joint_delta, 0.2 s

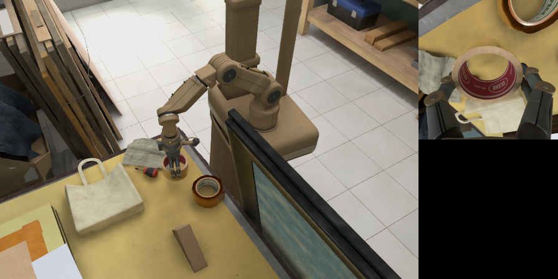R joints 82 42 83 -18 65 -87, 111 -364 105, 0 -1 -100, 98 -21 0, 86, tips 0 -52 122, 10 49 123, -10 48 123. Torso joints 415. Camera 892 -524 1066, -64 24 -73, 37 93 -2

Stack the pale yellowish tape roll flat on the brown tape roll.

R438454592519450646485t500514501i500486501m500488500
